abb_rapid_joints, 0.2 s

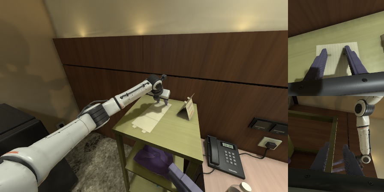R joints -11 32 -29 132 -101 26 -144, 347 33 1, 43 91 0, 0 0 100, 36. L joints 73 23 -54 65 44 -73 -151, 747 195 17, 63 -4 -78, -7 -100 0, 49. Torso joints 206. Base. Camera 151 41 384, 79 40 -47, 45 -89 0
T_ROB_R: MoveAbsJ [-10.6,32.0,-29.3,132.2,-100.6,25.9,-144.3], vmax, fine, tool0;
T_ROB_R: g_MoveTo 36.0;
T_ROB_L: MoveAbsJ [73.0,22.6,-54.3,64.6,43.8,-73.5,-151.4], vmax, fine, tool0;
T_ROB_L: g_MoveTo 49.2;
Set_torso [206.2];
Set_base [0.0,0.0,0.0];

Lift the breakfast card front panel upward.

T_ROB_R: MoveAbsJ [-10.5,32.0,-29.3,132.2,-100.7,25.9,-144.2], vmax, fine, tool0;
T_ROB_L: MoveAbsJ [70.3,25.5,-55.1,75.8,40.8,-79.8,-141.4], vmax, fine, tool0;
